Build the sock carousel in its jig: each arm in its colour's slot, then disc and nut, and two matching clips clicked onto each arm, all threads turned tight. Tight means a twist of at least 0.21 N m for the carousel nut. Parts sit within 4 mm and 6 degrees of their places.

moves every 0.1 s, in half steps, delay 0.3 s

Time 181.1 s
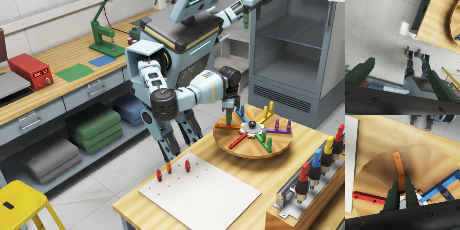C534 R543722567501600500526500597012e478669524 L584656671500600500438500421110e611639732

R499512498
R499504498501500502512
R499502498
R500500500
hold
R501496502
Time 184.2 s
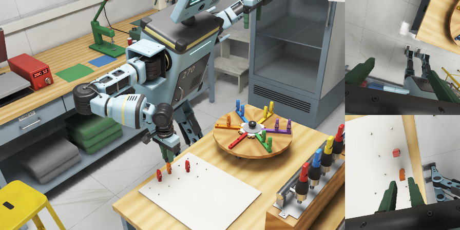C534 R476734523500600500430500571024e403669545 L584656671500600500438500421110e611639732

R500512500
R500526500500498500500
R500540500
R498548501
R498540501
R500524500
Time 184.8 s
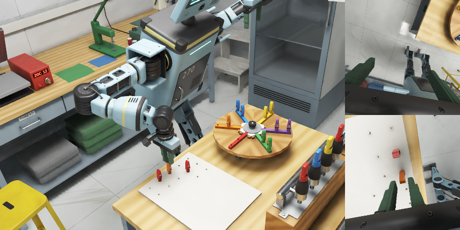C534 R476739523500600500429500570024e403669544 L584656671500600500438500421110e611639732

R500510500
hold
R500500500
R500500500500500500476
hold
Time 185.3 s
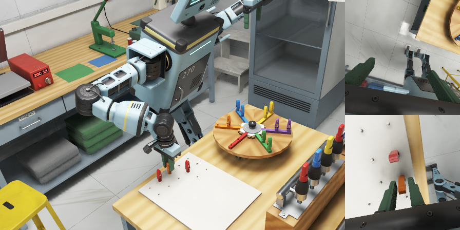C534 R475745523500600500429500570024e404669543 L584656671500600500438500421110e611639732

hold
hold
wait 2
R503486503
R509470508500502500500
R532454528500510500500
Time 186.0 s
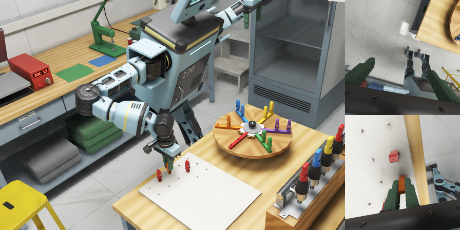C534 R476745523500600500429500570012e404669543 L584656671500600500438500421110e611639732

R557446546500522500500
R573446561500538500500
R582450569500550500500
R586454574501556502500
R587456572500558500500
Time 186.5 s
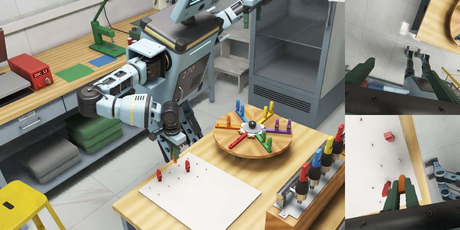C534 R487733533500600500442500581012e410669539 L584656671500600500438500421110e611639732

R587456572500558500500e615492452
R586454574500558500500e623484458
R589454574500558500500e631480467
R585458572500556500500
R579462566500544500500
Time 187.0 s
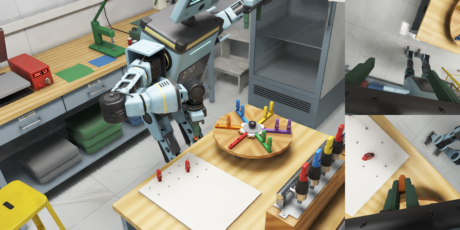C534 R511720553500600499491501600012e439668525 L584656671500600500438500421110e611639732

R567476558500530500500
R546492540502516499500
R523506520
R507510505
hold
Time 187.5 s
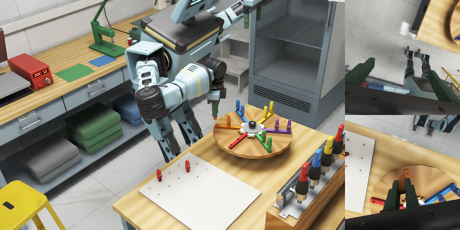C534 R530712569500600500526501597012e469664523 L585656671500600500438500421110e611639732

hold
hold
R500514500
R500528500
R500534500
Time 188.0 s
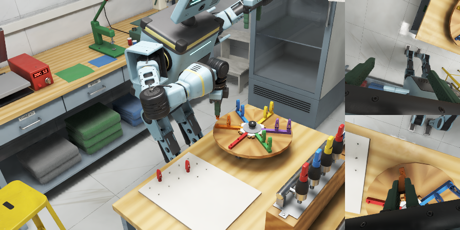C534 R531713570500600500526500596012e470665523 L584656671500600500438500421110e611639732

R500532500e500508500
R500528500
R500522500
R500522500
R499524498
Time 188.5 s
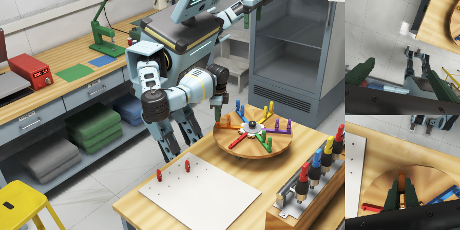C534 R531722570500600500526500596012e470668523 L584656671500600500438500421110e611639732

R499526498
hold
hold
R500512500
R500502500501500502512
R500500500
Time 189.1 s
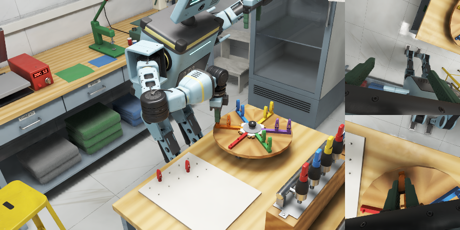C534 R531722570501600500526500596012e470669523 L584656671500600500438500421110e611639732

hold
R500498500
R500496500
R502484499
R502464499
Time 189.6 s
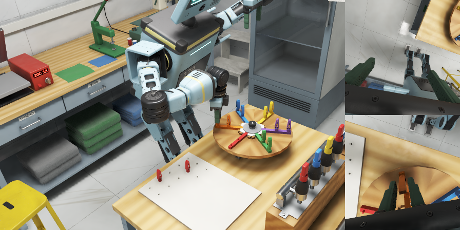C534 R531723570500600500526500596024e470669523 L584656671500600500438500421110e611639732

R499438498
R493422492
R478442472498496501500
R461476449500490500500e431490497
R444512430500468500500e404510499
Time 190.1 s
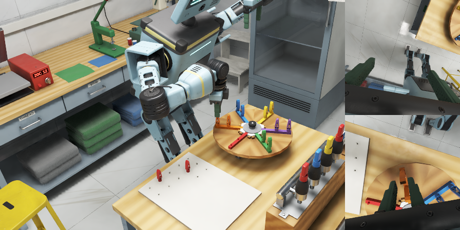C534 R530710569500600500526500597024e469663523 L584656671500600500438500421110e611639732

R433538418500444500500e388526505
R433552415500432500500e390530514
R435552416500428500500e397524522
R436552418500428500500
R434554419500428500500
